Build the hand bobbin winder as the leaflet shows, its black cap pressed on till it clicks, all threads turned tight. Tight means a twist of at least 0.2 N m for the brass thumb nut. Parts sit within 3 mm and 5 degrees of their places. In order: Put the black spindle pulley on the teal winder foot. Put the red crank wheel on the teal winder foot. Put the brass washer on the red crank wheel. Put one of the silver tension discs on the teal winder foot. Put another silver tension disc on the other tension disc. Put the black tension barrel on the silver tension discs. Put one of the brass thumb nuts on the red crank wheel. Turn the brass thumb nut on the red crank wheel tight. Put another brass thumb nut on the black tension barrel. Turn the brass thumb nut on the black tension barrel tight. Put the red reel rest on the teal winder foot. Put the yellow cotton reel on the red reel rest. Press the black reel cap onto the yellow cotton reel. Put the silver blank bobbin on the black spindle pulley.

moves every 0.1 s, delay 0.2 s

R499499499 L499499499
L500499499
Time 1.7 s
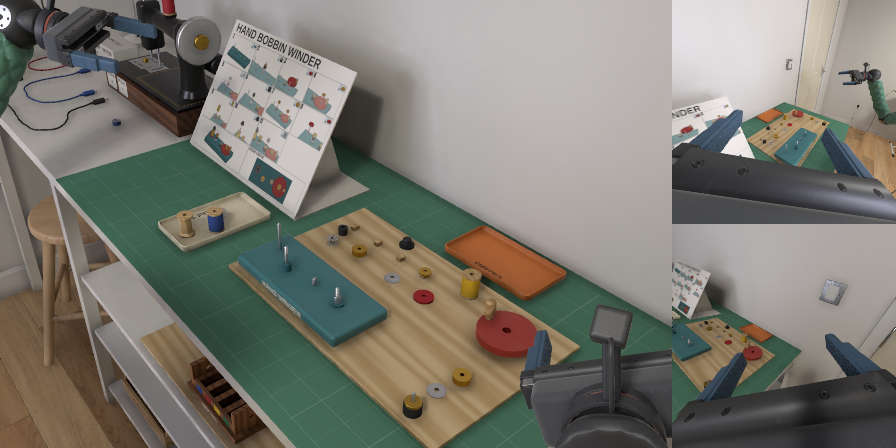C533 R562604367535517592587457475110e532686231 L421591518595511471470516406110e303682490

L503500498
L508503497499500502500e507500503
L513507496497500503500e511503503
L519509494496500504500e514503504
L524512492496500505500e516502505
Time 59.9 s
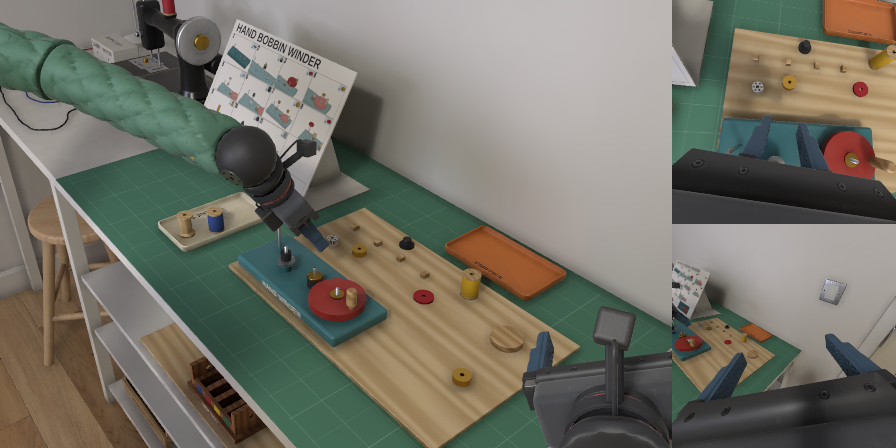C533 R562604366535517592587457475110e532686231 L493662487543587525549500413036e353586513

L519504512493508515500
L518508511494507515500
L516511510495507515500
L514513509495506513500
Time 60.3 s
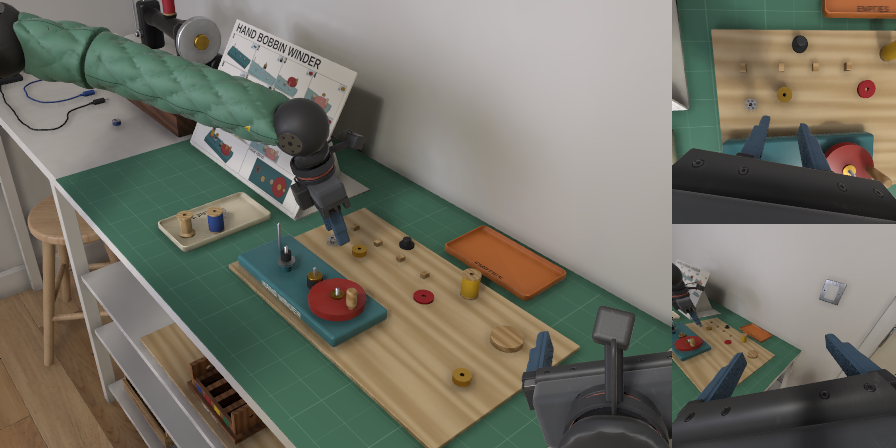C533 R562604366535517592587457475110e532686231 L502663492524597510538500408039e367585511

L512512507496505510500
L509511505498504508500
L505508504499503505500
L502503502
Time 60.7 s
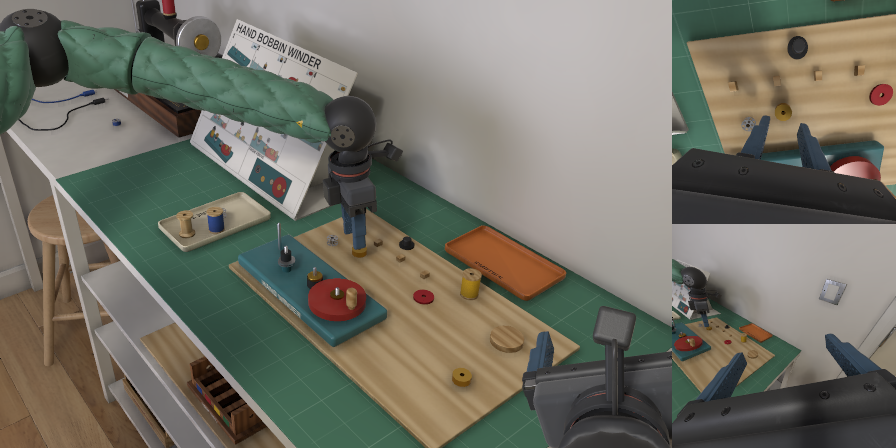C533 R562604366535517592587457475110e532686231 L509668496505600501530499405039e382588509

L500500501500500501500
hold
L499499500
hold
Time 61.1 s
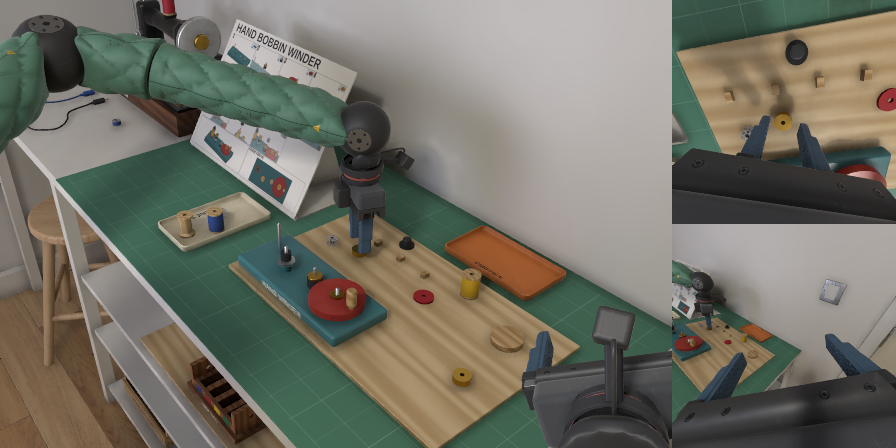C533 R562604366535517592587457475110e532686230 L511671497500600500527500404039e387589508

hold
L498504500
L498510500e507506499
L499512500
L500508500
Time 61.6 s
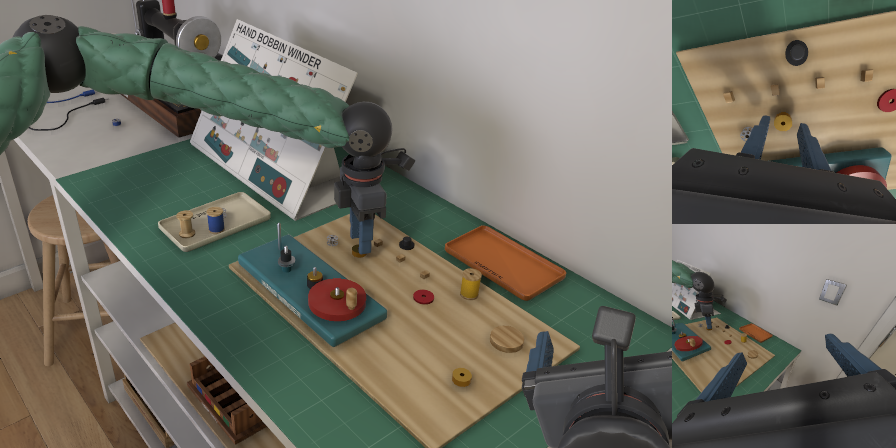C533 R562604366535517592587457475110e532686230 L511672497500600500527500404039e387590508

L499505500
hold
hold
L498498500500500499475
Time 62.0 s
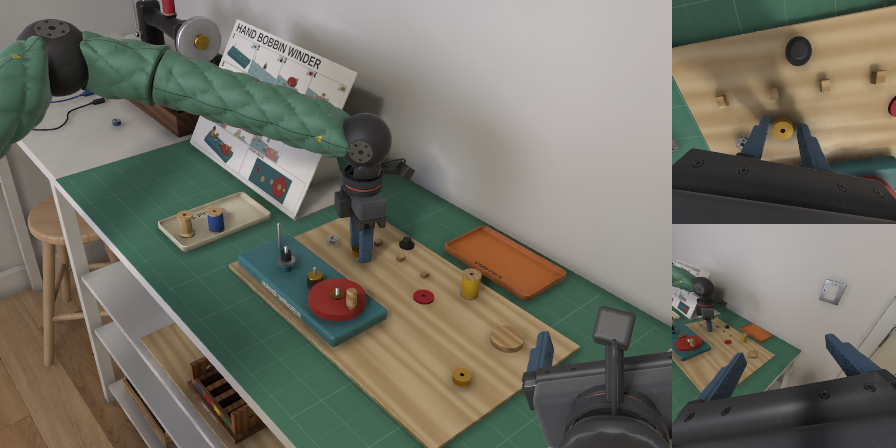C533 R562604366535517592587457475110e532686230 L511676497500600500527500404039e388591508

hold
hold
L499499500
hold
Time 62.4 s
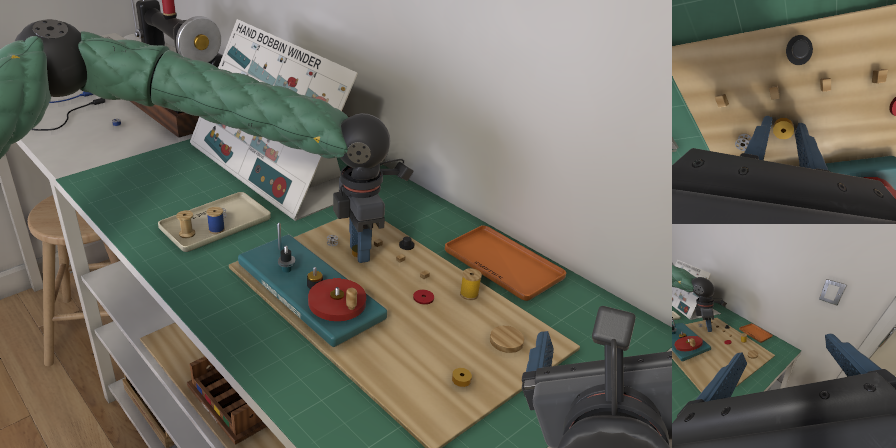C533 R562604366535517592587457475110e532686231 L511676497500600500527500404026e387591509

hold
L498488495500502500500
L496477488500505500500
L494467478500508500500
L491463469500511500500
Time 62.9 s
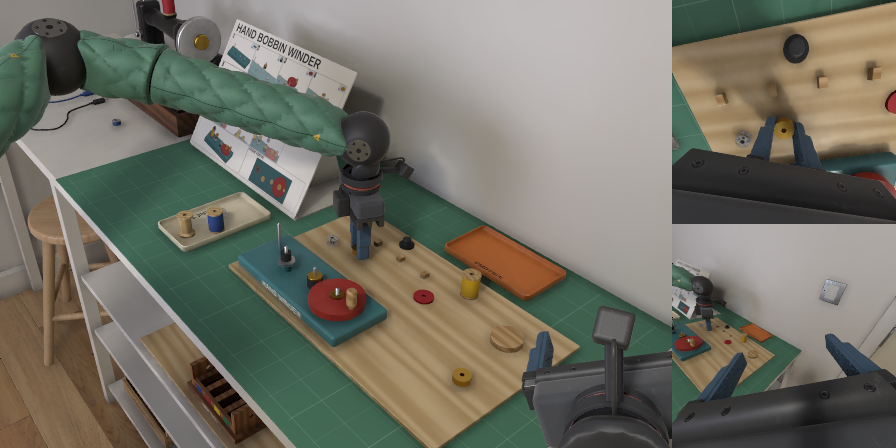C533 R562604367535517592587457475110e532686231 L511673496500600500526500403025e387590508

L489467461500514500500e501484496
L488478455500515500500
L488490452500515500500
L487498453499513501500
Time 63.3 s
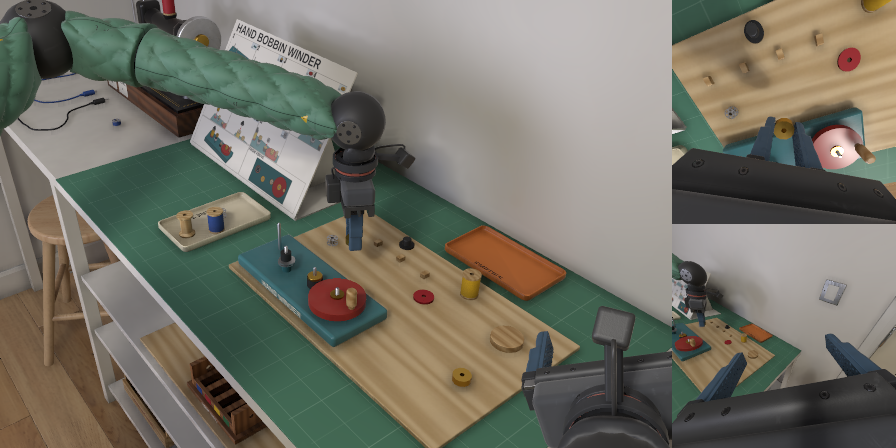C533 R562604366535517592587457475110e532686230 L507660482501600501508501400025e385583507

L488502458499511501500
L490504466499508500500e510500497
L493504475500506500500e509501498
L495502482e509502498
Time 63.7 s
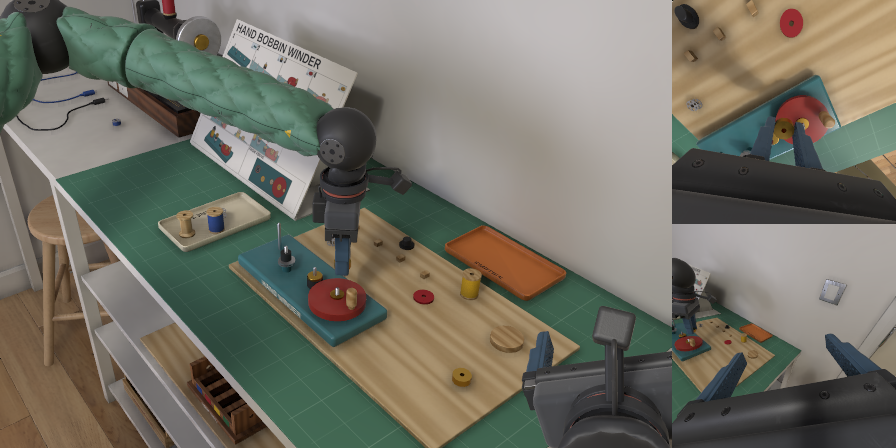C533 R562604366535517592587457475110e532686231 L502660463500600500490500400025e386581507

L497501491500501500500
hold
L498499500499500500500
hold
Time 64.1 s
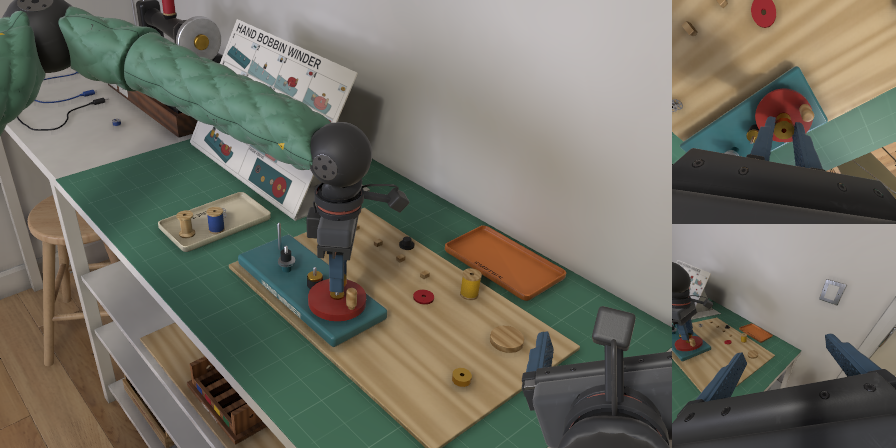C533 R562604366535517592587457475110e532686231 L501661457500600501486501401025e387580506

hold
L499498500
hold
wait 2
L498499500
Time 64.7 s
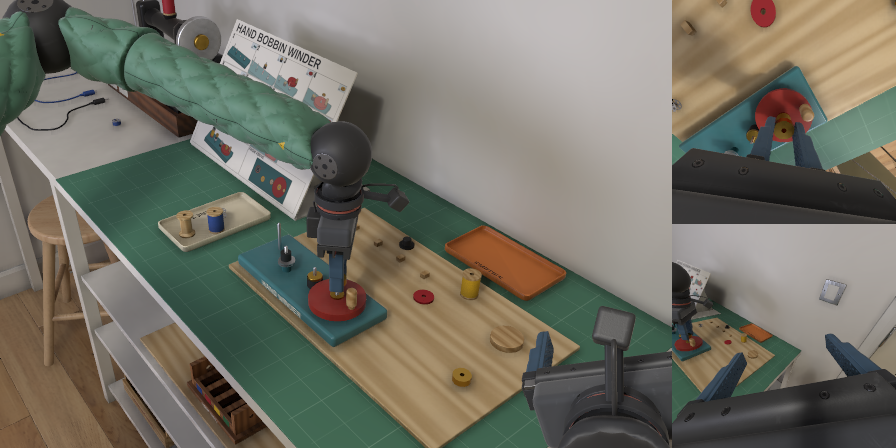C533 R562604366535517592587457475110e532686231 L501661457500600500486500401025e387581506

L498501500
L499503500
L499504500
L499503500
L498503500
L499504500
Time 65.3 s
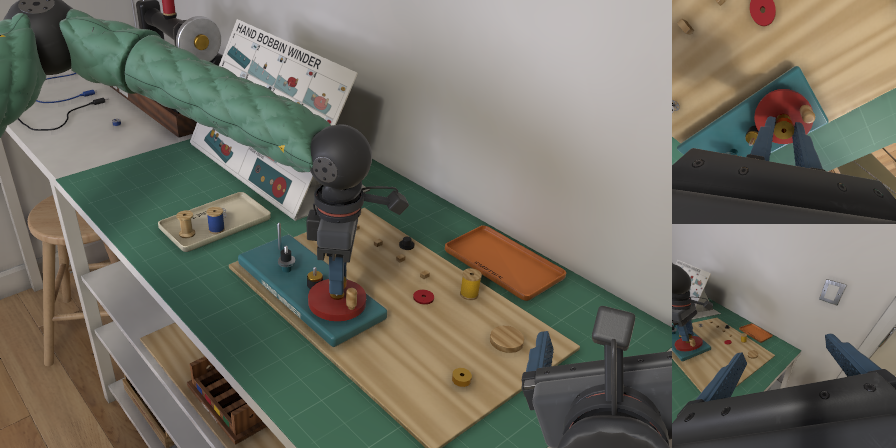C533 R562604366535517592587457475110e532686231 L501663457500600500486500401025e387581506

L499504500
L499503500
hold
hold
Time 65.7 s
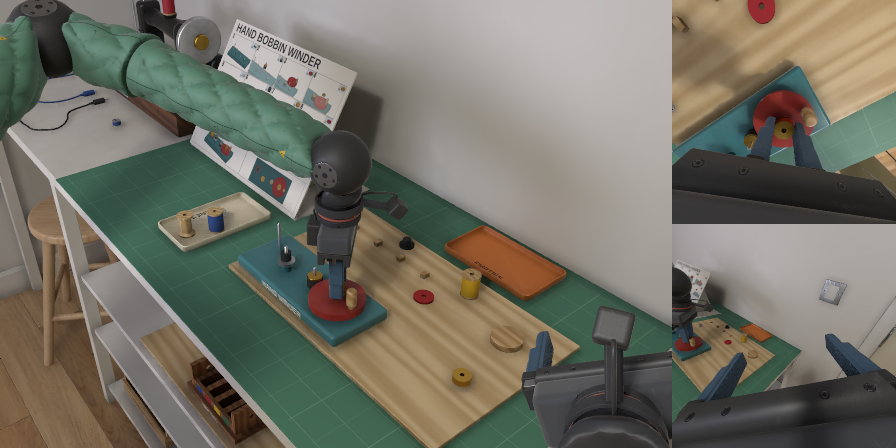C533 R562604366535517592587457475110e532686231 L501665457500600500486500401026e388582506

L499500500500516499500
L499500500500533499500e504508501
L498500500500544500500
L498500500500549500500
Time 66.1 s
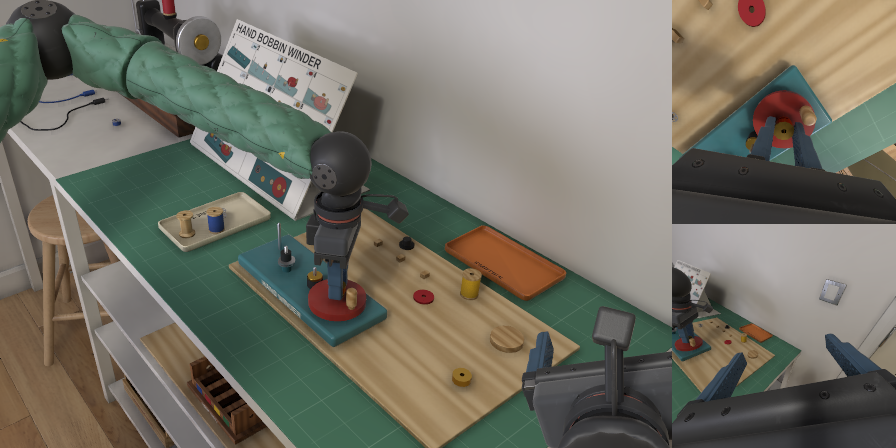C533 R562604366535517592587457475110e532686231 L501665457500600500471500404025e387583507

L499500500500551500500e504513502
L499500501500553500500
L499500501500552500500e504510501
L499500501500553500500
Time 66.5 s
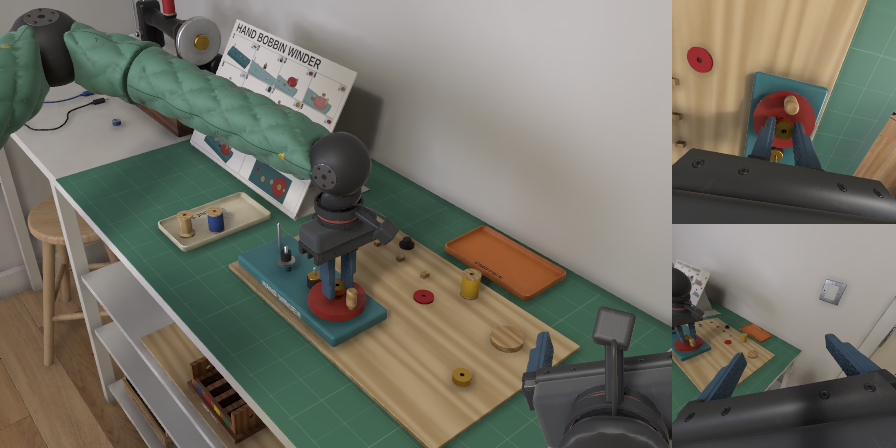C533 R562604366535517592587457475110e532686231 L501665457500600500416500446024e387587508

L499500501500547500500
L499500501500536499510e503508501
L500500501500506500509
L500500501500472500500
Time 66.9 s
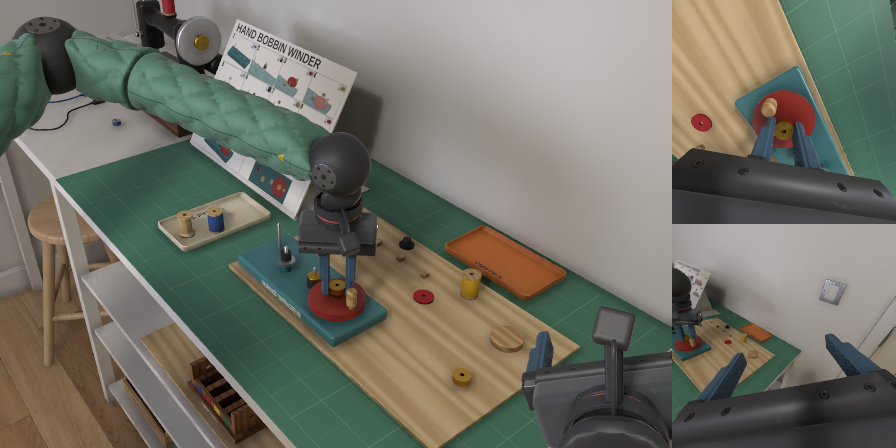C533 R562604366535517592587457475110e532686231 L501665457500600500401500513024e387590509

L499499500500452500500e504496498
L498498500500446500500
L499498499501445500500e505492497
L499499500501443500500
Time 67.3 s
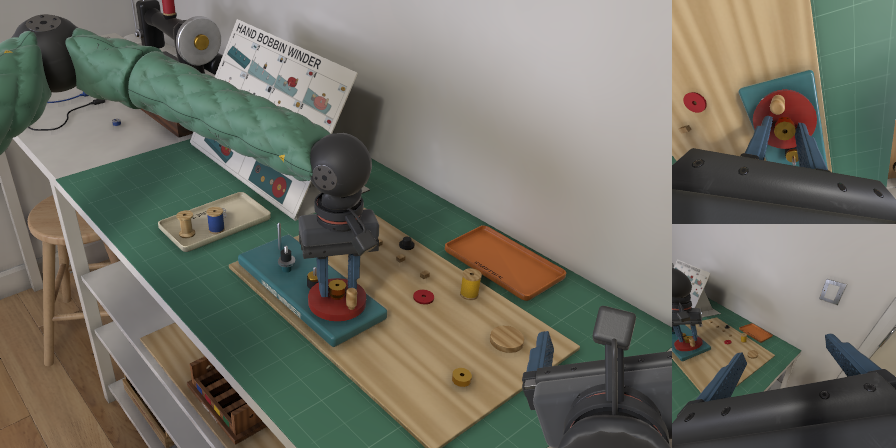C533 R562604367535517592587457475110e532686231 L501665457500600500404500472033e387589508

L499498500500442500500e506491496
L498498500500443499500
L499498500500448499500
L499499500500458500481
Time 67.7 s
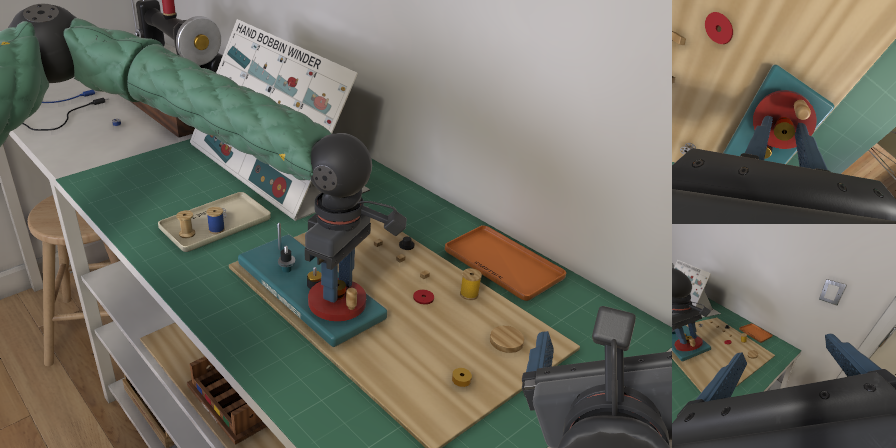C533 R562604366535517592587457475110e532686231 L501666457500600500456500410033e388585507

L499499500500491500500e506500498
L499498500500526500500
L498498500500547500500
L498498500500555500500e504512502
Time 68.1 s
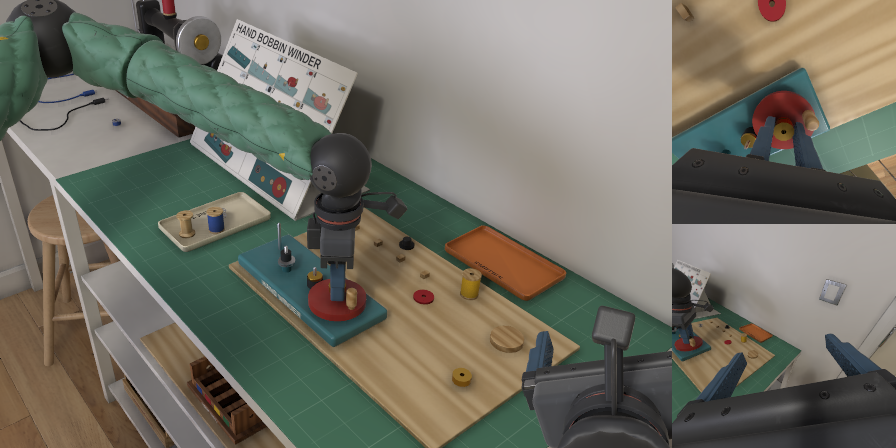C533 R562604366535517592587457475110e532686231 L501666457500600500490500401026e388582506

L498498500500558500500
L499498500500558500500e504512502
L499498501500557500500
L499498501500555500500e503512502
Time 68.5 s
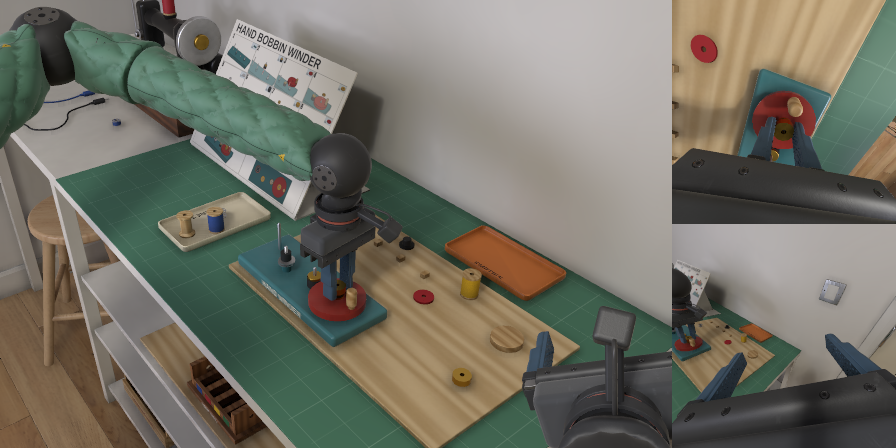C533 R562604366535517592587457475110e532686230 L501666457500600500421500438024e387586508

L499498501500553500500
L499498501500544500510e505508500
L500498501500510500509
L500498501500474500500e505497498
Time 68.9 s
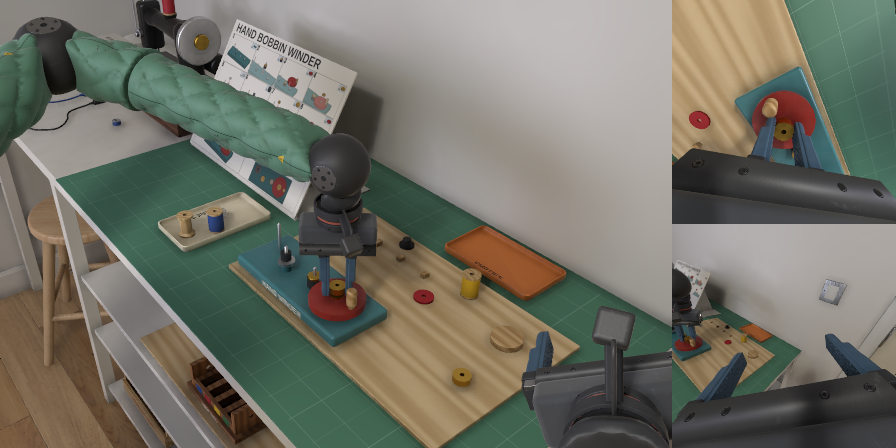C533 R562604366535517592587457475110e532686231 L501666457500600500401500511024e387590509

L499499500500453500500
L498498499500445500500e505493497
L498499499500444500500
L499499500500444499500e505493497
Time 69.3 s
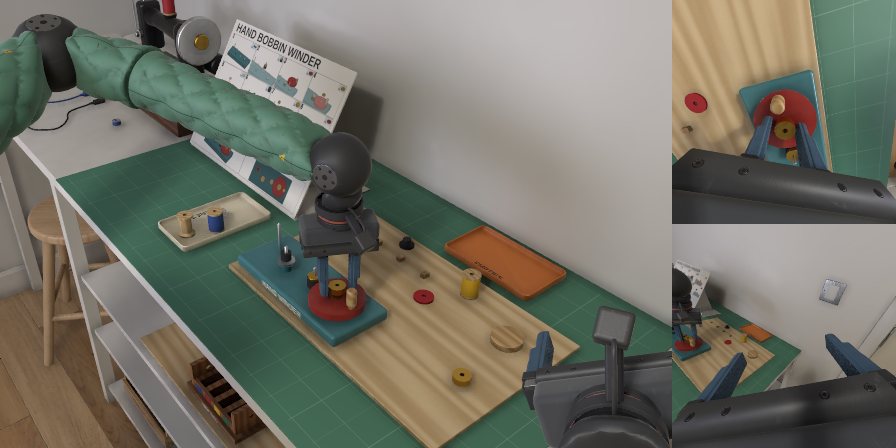C533 R562604366535517592587457475110e532686231 L501665457500600500404500472033e387589508

L499499501500444499500
L499498500500444500500
L498499500500446500500e506493496
L499498500500456500481
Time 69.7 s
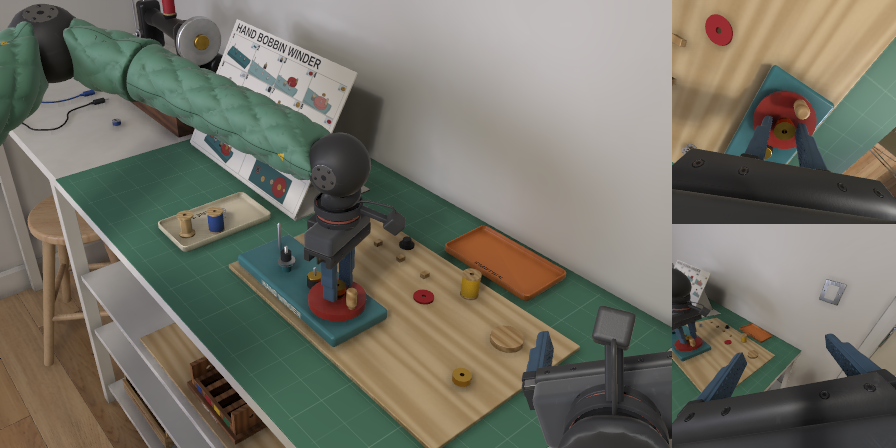C533 R562604366535517592587457475110e532686231 L501666457500600500454500411033e387585507

L499498500500491500500
L499498500500526500500
L498499500500548500500e504511502
L498499500500556500500
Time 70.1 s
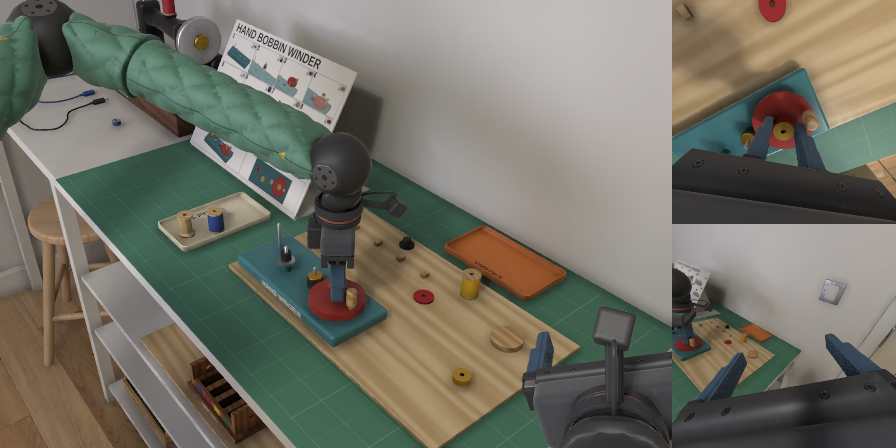C533 R562604366535517592587457475110e532686231 L501665457500600500490500401026e388582506

L498499500500557500500e503512502
L498499500500557500500
L499499501500557500500e503512502
L499499501500556500500
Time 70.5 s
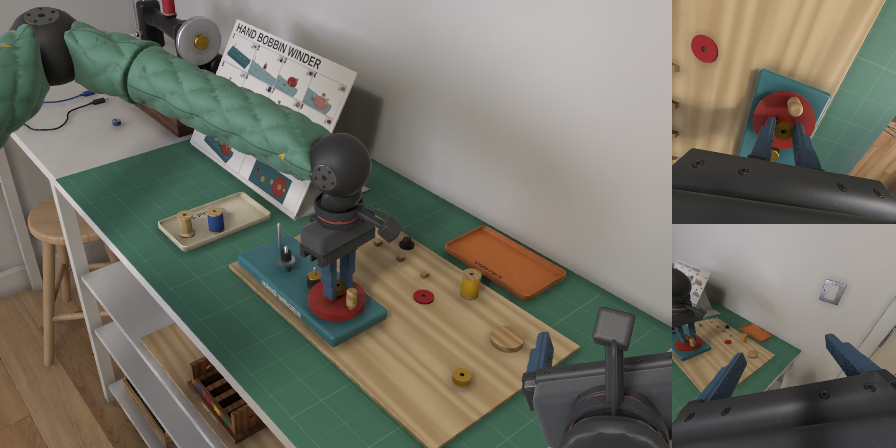C533 R562604366535517592587457475110e532686231 L501665457500600500422500437024e387586508

L499499501500554500500e504509501
L499499501500544500510
L500499501500510500509
L500499501500473500500
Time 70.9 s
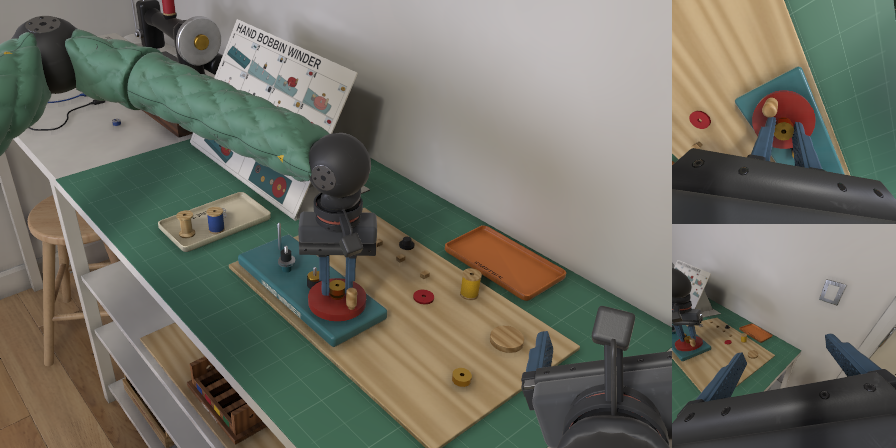C533 R562604366535517592587457475110e532686231 L501665457500600500401500512024e387590508

L499499501500452500500e504495498
L499498500500445500500
L499498499500443500500e505492497
L498499499500443500500
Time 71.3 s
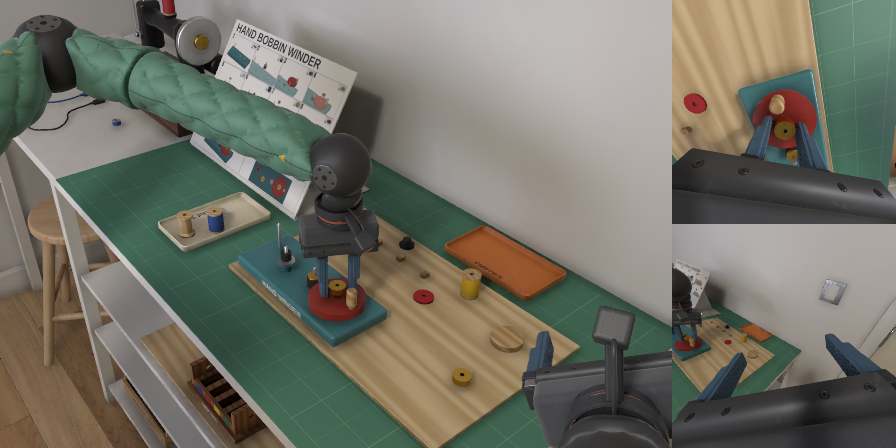C533 R562604367535517592587457475110e532686231 L501666457500600500404500473033e387589508

L498498500501444500500
L499499500501443500500e505493497
L499499500500448499500
L499498500500457499481e505494497
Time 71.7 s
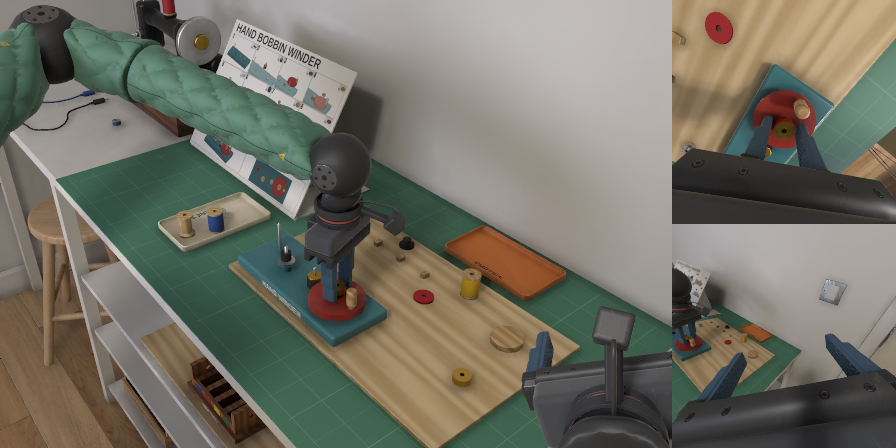C533 R562604366535517592587457475110e532686231 L501665457500600500455500410033e387585507

L498498500500491500500
L499498500500527500500
L499499500500548500500e503512502
L499499500500555500500
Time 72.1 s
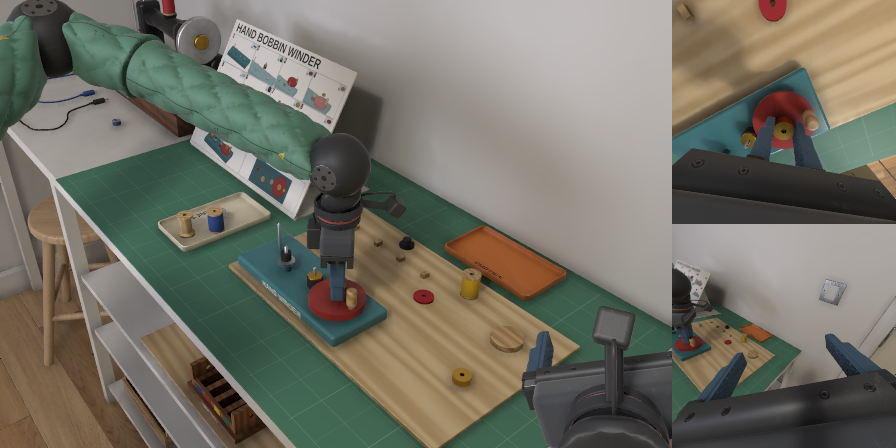C533 R562604366535517592587457475110e532686231 L501665457500600500489500401026e388582506

L499499500500557500500e503512502
L499499500500557500500
L499499500500557500500e504512502
L499499500499557500500
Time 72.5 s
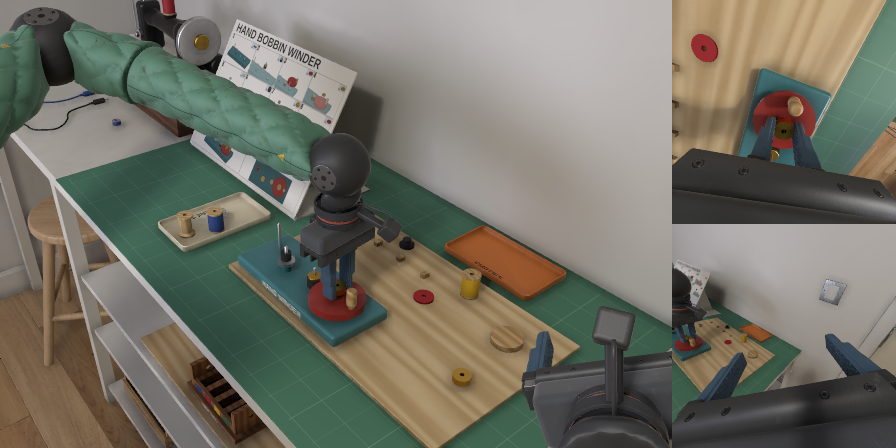C533 R562604366535517592587457475110e532686231 L501665457500600500422500437024e387586508

L499499500500553500500e504510501
L499499501500544500510
L500499501500509500509
L500499500500474500500e504499499
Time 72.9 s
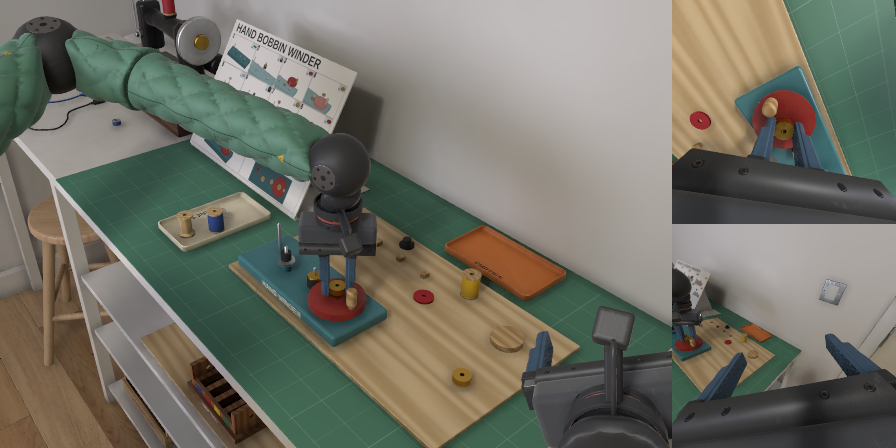C533 R562604366535517592587457475110e532686231 L501665457500600500401500511024e387590509

L499499499500452500500
L498498499500445500500e505493497
L498498500500444500500
L498498500500442500500
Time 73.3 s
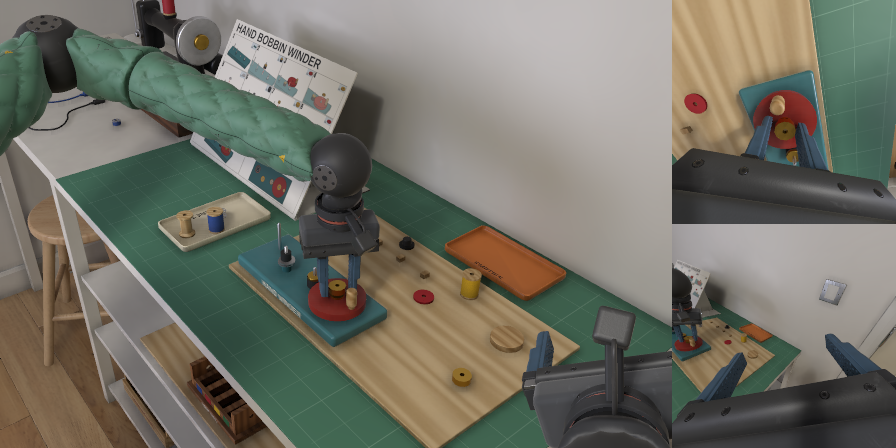C533 R562604366535517592587457475110e532686231 L501666457500600500404500473033e387589508

L499499500500443500500e505493497
L499499500501444500500
L499498500501447500500
L498499500500453500500e505494497
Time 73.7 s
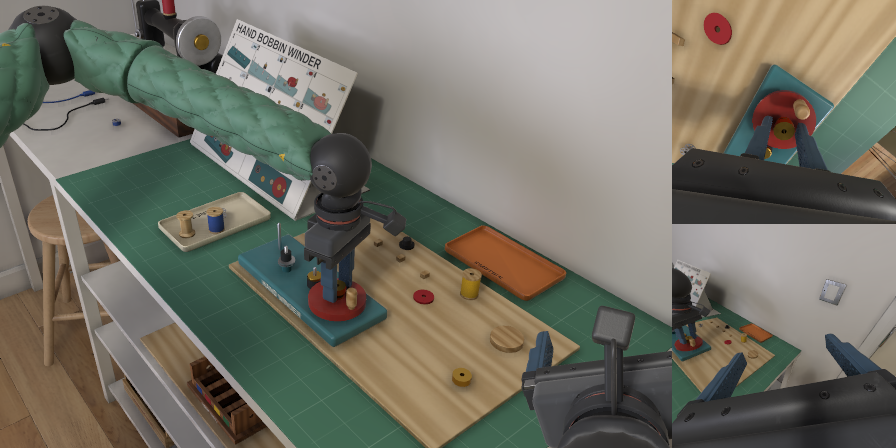C533 R562604366535517592587457475110e532686231 L501666457500600500455500411033e387586507

L498499501500471499500
L499498500500489499500
hold
hold
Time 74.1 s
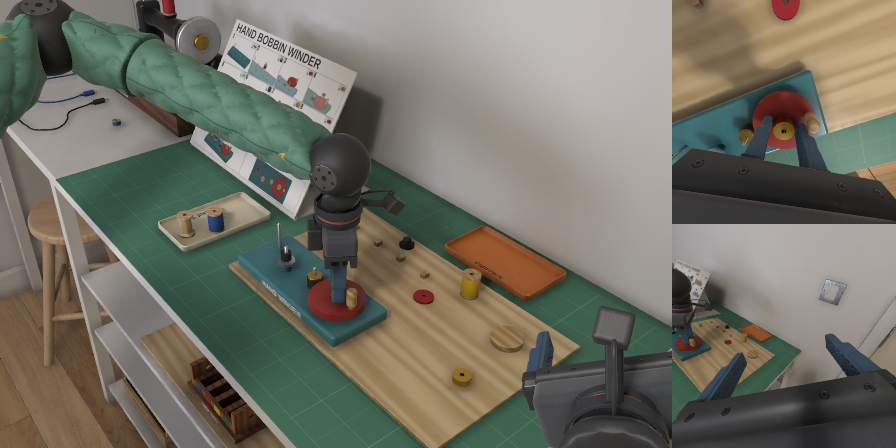C533 R562604366535517592587457475110e532686231 L501666457500600500508500400033e388582506

L499499500500519500481
L499499500500539500500
L498499500500551500500e504512502
L498499500500555500500
